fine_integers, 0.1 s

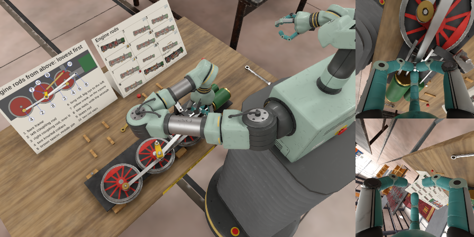R 468 -313 211, 74 36 -57, -53 83 -16, 34, tips 0 -25 133, 22 13 133, -21 12 133. L 335 193 87, 0 0 -100, 33 94 0, 8, tips 0 12 132, 10 -5 132, -10 -7 132. Base. Camera -188 623 1071, 46 -28 -84, -52 -85 0
46850,-31290,21103,-6934,20739,1440,3361,0,-2495,13254,2155,1254,13293,-2122,1230,13291,33543,19341,8722,-5273,-30948,40,794,0,1212,13210,1034,-514,13195,-1030,-663,13232,0,0,0

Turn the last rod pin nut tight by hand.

46848,-31294,21107,-6931,20739,1446,3411,0,-2444,13267,2137,1252,13291,-2104,1276,13297,33544,19349,8717,-13113,-28594,76,0,0,724,12869,363,-214,12749,-312,-147,12683,-3,2,1
